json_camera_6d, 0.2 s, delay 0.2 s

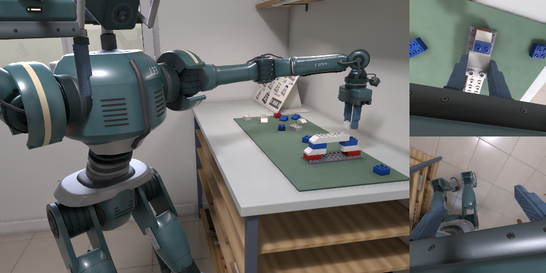R -222 -58 437, 4 95 31, -69 25 -68, 110. L 488 -44 1062, 3 95 31, 17 30 -94, 31. Base. Camera 1266, -4 -95 -31
{"right": {"position": [-0.222, -0.058, 0.437], "rotation": [0.718, 0.190, -0.669, -0.695, 0.246, -0.676], "gripper": 0.110}, "left": {"position": [0.488, -0.044, 1.062], "rotation": [0.986, -0.076, 0.151, 0.167, 0.304, -0.938], "gripper": 0.031}, "base": [0.000, 0.000, 0.000]}

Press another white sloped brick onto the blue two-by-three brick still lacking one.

{"right": {"position": [-0.222, -0.058, 0.438], "rotation": [0.718, 0.190, -0.669, -0.695, 0.246, -0.676], "gripper": 0.110}, "left": {"position": [0.495, -0.020, 1.063], "rotation": [0.983, -0.088, 0.160, 0.179, 0.300, -0.937], "gripper": 0.000}, "base": [0.000, 0.000, 0.000]}
